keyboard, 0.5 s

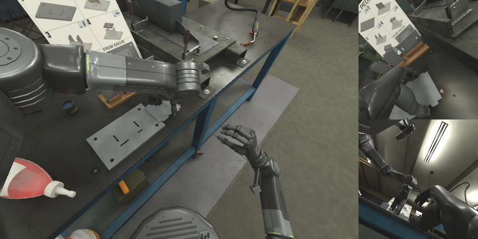R 162 449 252, -87 0 50, 0 -100 0, 36, tips 15 21 125, 24 72 125, 6 72 125, -10 40 66, -22 39 59. L -44 437 367, -1 100 0, 71 1 -70, 83, tips 15 1 125, 24 -97 126, 6 -97 125, -10 -41 64, -21 -39 58. Base. Head -8 42. Camera 451, 2 82 57, 100 -2 0

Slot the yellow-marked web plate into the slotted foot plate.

L> d26 r1 w5 x19 thumb 0 -1 1 index 0 1 0 middle 0 2 0 ring -1 -1 -4 little 0 -1 -4
